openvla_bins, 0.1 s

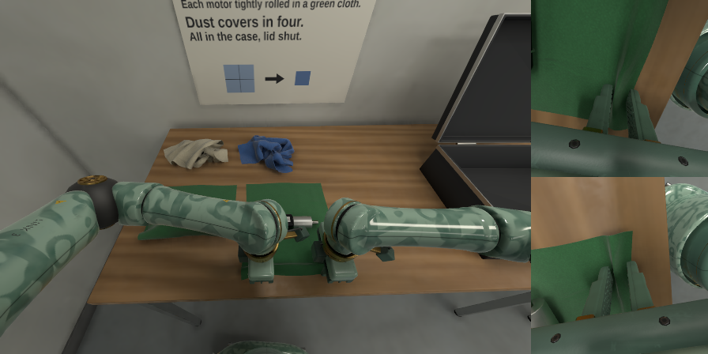R 144 216 487, 0 66 75, 3 75 -66, 19. L -10 217 486, 0 67 75, 4 75 -66, 19. Base. Head 3 49. Camera 522, 0 -66 -75

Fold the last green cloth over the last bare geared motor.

128 128 128 128 128 128 36 128 127 128 128 128 128 35 128 128 128 128 128
